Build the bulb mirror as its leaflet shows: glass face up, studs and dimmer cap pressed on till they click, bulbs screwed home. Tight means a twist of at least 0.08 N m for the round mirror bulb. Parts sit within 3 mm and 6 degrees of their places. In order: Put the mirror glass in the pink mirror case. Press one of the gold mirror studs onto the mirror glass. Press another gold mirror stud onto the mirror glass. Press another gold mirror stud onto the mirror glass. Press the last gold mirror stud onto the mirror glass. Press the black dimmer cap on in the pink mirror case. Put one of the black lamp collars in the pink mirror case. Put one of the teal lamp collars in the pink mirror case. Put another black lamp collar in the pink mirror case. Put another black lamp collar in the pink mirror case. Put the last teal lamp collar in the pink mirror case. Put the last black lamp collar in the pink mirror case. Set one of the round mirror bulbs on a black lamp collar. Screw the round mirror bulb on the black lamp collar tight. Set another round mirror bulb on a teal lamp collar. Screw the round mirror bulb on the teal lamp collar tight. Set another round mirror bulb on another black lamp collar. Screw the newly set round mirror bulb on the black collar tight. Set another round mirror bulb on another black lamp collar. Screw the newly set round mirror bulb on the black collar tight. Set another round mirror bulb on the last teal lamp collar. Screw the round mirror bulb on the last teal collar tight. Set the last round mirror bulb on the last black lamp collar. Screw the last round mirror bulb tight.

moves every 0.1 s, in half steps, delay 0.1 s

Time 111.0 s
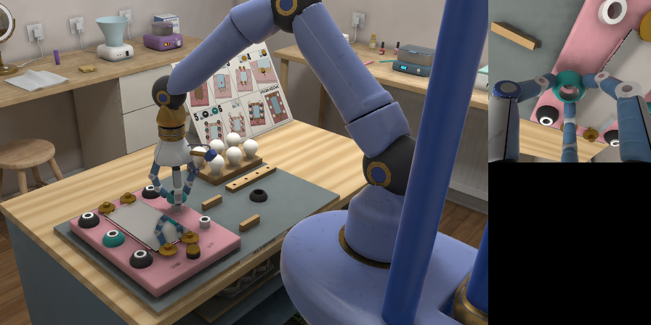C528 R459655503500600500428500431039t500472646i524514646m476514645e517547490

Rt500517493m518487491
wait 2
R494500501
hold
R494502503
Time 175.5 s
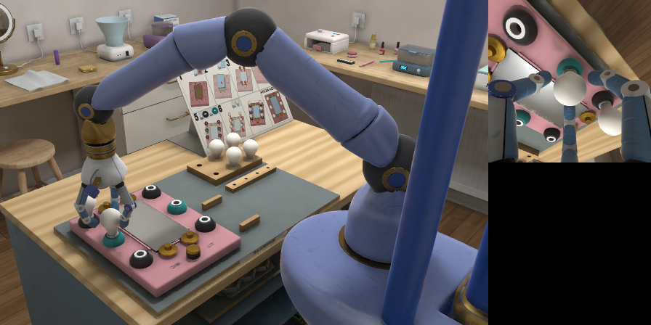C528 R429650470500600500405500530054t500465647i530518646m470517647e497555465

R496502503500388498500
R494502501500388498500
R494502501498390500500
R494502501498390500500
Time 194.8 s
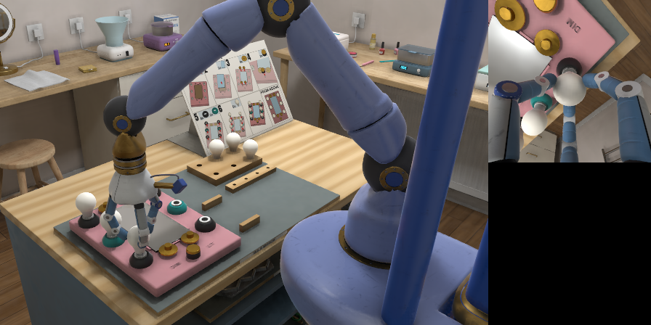C528 R447649453500600500435500424038t500473646i524513646m477513646e508542462

R498504498502614500500
R496504499500614498500
R496504499500612500500t500509497i492493497
R498504498500612500500
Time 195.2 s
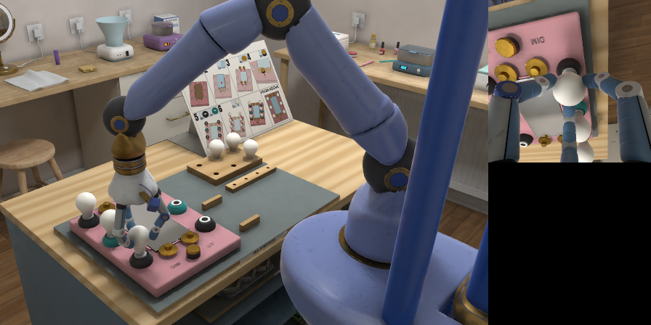C528 R447649453500600500401500511038t500473646i523513646m476513646e508541454

R498504498500612500500
R496504499500612500500
R496504499500612500500
R496504499500612500500
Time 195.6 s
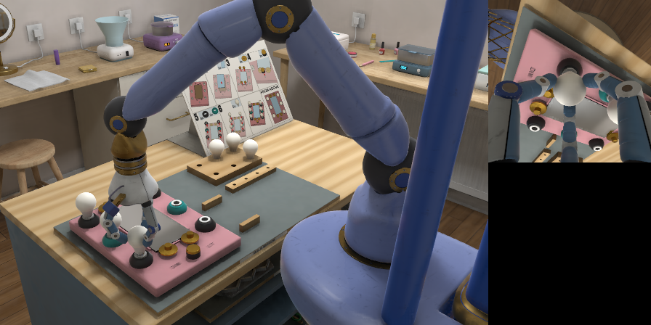C528 R447649453500600500435500576038t500473646i524513646m477513646e507541450

R496504499502612498500e528480447
R494504499502614498500
R494504501502614500500
R496504501500612502500i491493496m510492496
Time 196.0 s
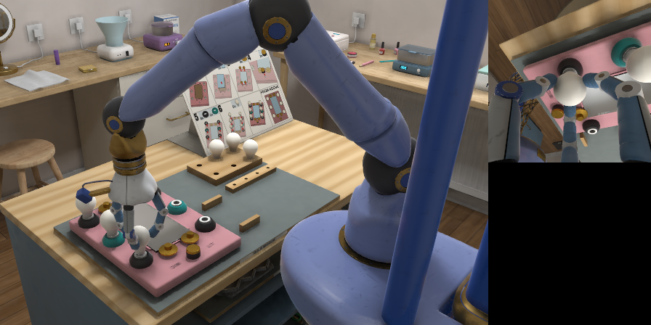C528 R447649453501600500516500599038t500473646i524514646m477514646e506542443

R494504501500612500500
R494504501502612500500
R494504501502612500500
R496504501502612500500
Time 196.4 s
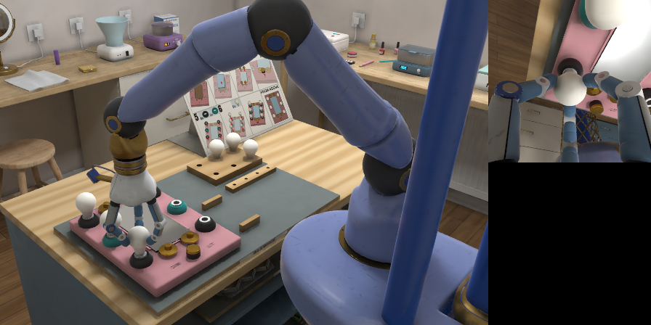C528 R447649453500600500585500552038t500473646i524514646m477514647e506544436

R494504501502612500500
R494504501500584500500
R494504503500536500500
hold
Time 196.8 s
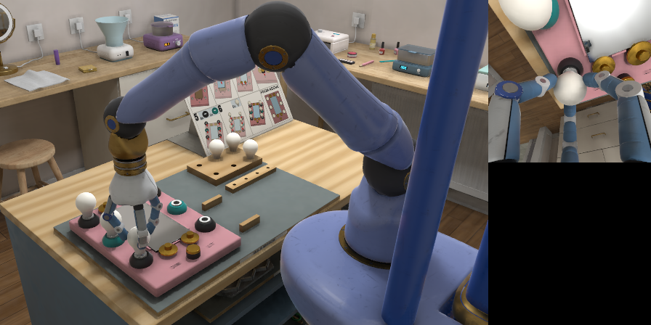C528 R447649453500600499599500486038t500473646i524513646m477514646e505546430

hold
R496504501500504500500t500506498i493496497m506494497
R496504501500506500500t500502499i498499499m502498499
Rt500499500i501500500m499500500
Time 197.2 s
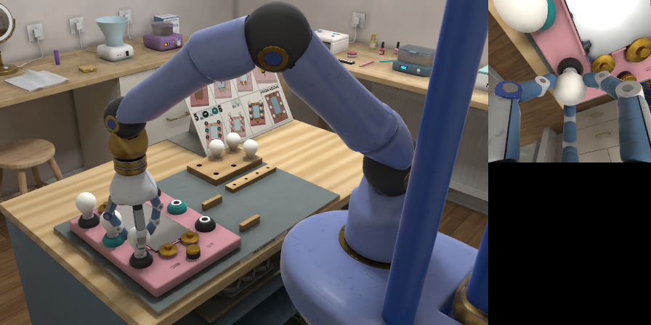C528 R447649453500600499599500483038t500473646i525513646m477513646e505546430

Rt500499500i501501500m499501500
R496504503502488500500t500498500i502501500m498501500
R496504503502468500500t500498500i502501500m498501500
R496502503500436498500t500494500i505503500m494504500
